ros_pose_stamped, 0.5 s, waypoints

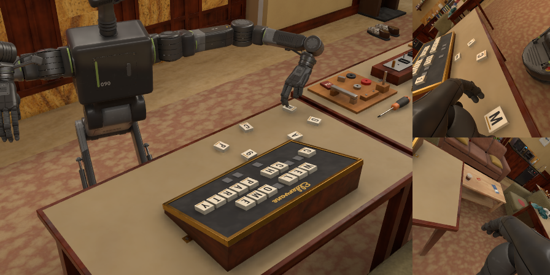R 366 -358 217, 0 0 -100, 99 -15 0, 96, tips 15 -12 123, 21 106 124, 4 106 125, -13 107 122, -28 104 102. L 263 654 55, 0 0 -100, -47 88 -1, 68, tips 15 -5 124, 23 -88 125, 7 -88 125, -10 -40 66, -22 -39 59. Base. Camera 1721 -274 996, -78 30 -55, 36 93 0
right_pose: {position: {x: 0.3656, y: -0.3577, z: 0.2172}, orientation: {x: -0.757, y: -0.654, z: 0.003, w: 0.000}}
right_gripper: {position: 0.0960}
right_thumb: {thumb_x: 0.0150, thumb_y: -0.0120, thumb_z: 0.1231}
right_index: {index_x: 0.0211, index_y: 0.1056, index_z: 0.1242}
right_middle: {middle_x: 0.0040, middle_y: 0.1063, middle_z: 0.1253}
right_ring: {ring_x: -0.0125, ring_y: 0.1067, ring_z: 0.1216}
right_little: {little_x: -0.0281, little_y: 0.1044, little_z: 0.1022}
left_pose: {position: {x: 0.2628, y: 0.6537, z: 0.0545}, orientation: {x: -0.244, y: 0.970, z: -0.002, w: 0.002}}
left_gripper: {position: 0.0677}
left_thumb: {thumb_x: 0.0146, thumb_y: -0.0053, thumb_z: 0.1244}
left_index: {index_x: 0.0234, index_y: -0.0879, index_z: 0.1250}
left_middle: {middle_x: 0.0067, middle_y: -0.0882, middle_z: 0.1255}
left_ring: {ring_x: -0.0097, ring_y: -0.0404, ring_z: 0.0659}
left_little: {little_x: -0.0215, little_y: -0.0387, little_z: 0.0592}
base: {forward: 0.0000, left: 0.0000, turn_left: 0.000}

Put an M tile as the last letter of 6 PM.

right_pose: {position: {x: 0.3656, y: -0.3580, z: 0.2169}, orientation: {x: -0.757, y: -0.654, z: 0.003, w: 0.001}}
left_pose: {position: {x: 0.2573, y: 0.6575, z: 0.0458}, orientation: {x: -0.239, y: 0.971, z: 0.002, w: 0.000}}
left_gripper: {position: 0.0638}
left_thumb: {thumb_x: 0.0146, thumb_y: -0.0073, thumb_z: 0.1244}
left_index: {index_x: 0.0234, index_y: -0.0839, index_z: 0.1250}
left_middle: {middle_x: 0.0067, middle_y: -0.0852, middle_z: 0.1255}
left_ring: {ring_x: -0.0097, ring_y: -0.0405, ring_z: 0.0660}
left_little: {little_x: -0.0214, little_y: -0.0391, little_z: 0.0593}
base: {forward: 0.0001, left: 0.0000, turn_left: 0.000}
